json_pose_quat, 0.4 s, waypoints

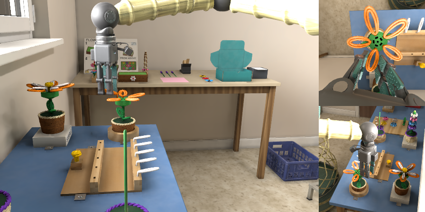R 792 -338 169, 0 -2 -100, 6 100 -2, 29. Camera 516 585 377, 10 -96 -27, -99 -11 2
{"arm": {"position": [0.792, -0.338, 0.169], "rotation": [0.001, -0.033, -0.999, 0.008], "gripper": 0.029}}

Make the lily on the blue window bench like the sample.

{"arm": {"position": [0.792, -0.337, 0.159], "gripper": 0.014}}
